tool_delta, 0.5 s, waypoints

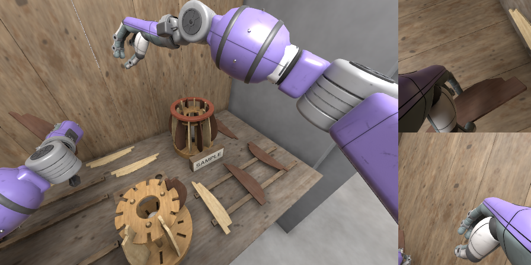R -199 107 435, -67 74 7, -61 -60 52, 20, tips 15 29 125, 24 64 126, 6 64 125, -10 40 66. L -462 322 360, -93 26 26, -26 5 -96, 36, tips 15 -12 114, 15 -81 115, 6 -44 63, -10 -43 56. Base. Camera 557, 0 64 77, 100 0 0

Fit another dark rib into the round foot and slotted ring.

R505524504498509509499t500500500m500500500r500500500 L456421405519442528485t500492499i501507499m500499499r500500500
